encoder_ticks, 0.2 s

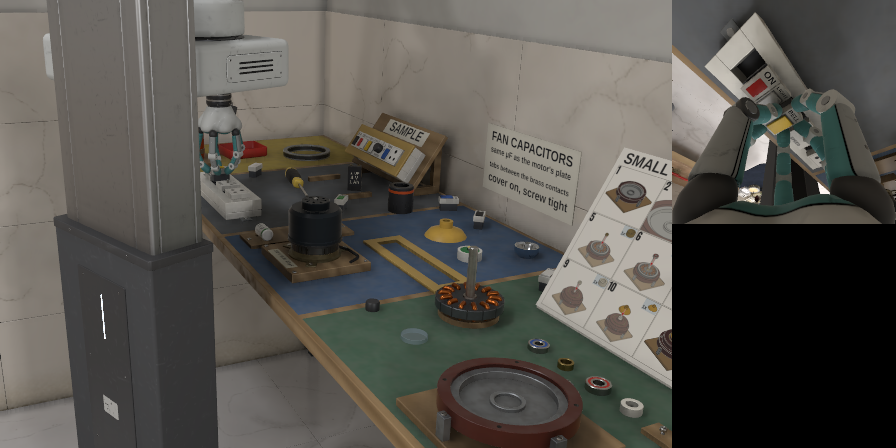R joints -49 54 109 0 17 160, 367 349 76, 0 0 -100, -37 -93 0, 22, tips 0 -17 147, 27 -9 146, 12 16 147, -12 16 146, -29 -9 147. Torso joints 860. Base. Camera -742 -1060 544, 69 64 -32, 68 -73 2
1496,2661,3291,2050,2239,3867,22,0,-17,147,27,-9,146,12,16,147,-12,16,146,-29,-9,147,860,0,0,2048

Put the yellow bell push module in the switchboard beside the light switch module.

1495,2667,3287,2050,2237,3868,7,0,-6,141,13,-8,140,11,7,143,-12,8,143,-16,-8,142,860,0,0,2048
